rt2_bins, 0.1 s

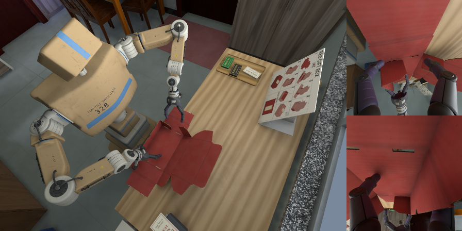R 370 -82 15, 0 47 -88, -100 -4 -2, 105, tips 0 -63 146, 0 59 147. L 389 151 52, 28 -52 -80, 96 12 26, 91, tips 0 53 146, 0 -54 147. Base. Camera 701 -179 962, -32 33 -89, 83 54 -10

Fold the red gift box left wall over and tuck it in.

0 128 128 128 128 128 128 47 128 128 128 128 128 128 117 142 129 128 111 124 97 128 127 128 128 129 128 128 128 128
